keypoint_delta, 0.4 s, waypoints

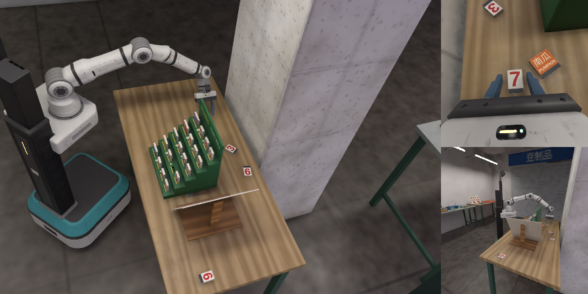R 102 1530 1499, 20 80 -56, -94 0 -34, 52. Base. Camera 1572, 9 77 64, 99 -11 0

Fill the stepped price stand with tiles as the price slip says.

R528476448455548592454541594 B500500500
